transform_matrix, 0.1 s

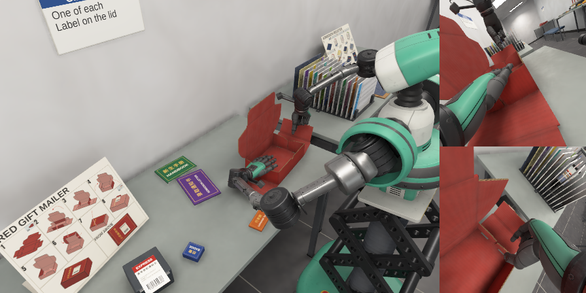R 478 -116 130, 0 23 -97, 33 -92 -22, 16, tips 16 24 124, 15 68 125, 7 42 68, -10 41 60, -22 40 55. L 455 135 6, -9 -47 -88, -15 88 -46, 28, tips 55 -104 75, 26 -140 102, 5 -153 102, -18 -145 97, -40 -122 85. Base. Camera -134 970 930, 58 -56 -59, -72 -69 -6
right matrix: 0.942 0.335 0.003 0.478 0.325 -0.917 0.232 -0.116 0.080 -0.217 -0.973 0.130; gripper: 0.016; thumb: 0.016 0.024 0.124; index: 0.015 0.068 0.125; middle: 0.007 0.042 0.068; ring: -0.010 0.041 0.060; little: -0.022 0.040 0.055
left matrix: -0.984 -0.154 -0.086 0.455 -0.096 0.877 -0.471 0.135 0.148 -0.456 -0.878 0.006; gripper: 0.028; thumb: 0.055 -0.104 0.075; index: 0.026 -0.140 0.102; middle: 0.005 -0.153 0.102; ring: -0.018 -0.145 0.097; little: -0.040 -0.122 0.085
base: 0.000 0.000 0.000

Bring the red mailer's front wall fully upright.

right matrix: 0.943 0.334 -0.004 0.480 0.326 -0.917 0.230 -0.115 0.073 -0.218 -0.973 0.152; gripper: 0.023; thumb: 0.015 0.020 0.124; index: 0.014 0.074 0.125; middle: 0.007 0.042 0.071; ring: -0.010 0.039 0.064; little: -0.021 0.040 0.058
left matrix: -0.981 -0.163 -0.106 0.453 -0.096 0.880 -0.466 0.136 0.169 -0.447 -0.878 -0.009; gripper: 0.030; thumb: 0.054 -0.103 0.078; index: 0.027 -0.143 0.097; ring: -0.017 -0.145 0.097; little: -0.040 -0.121 0.087
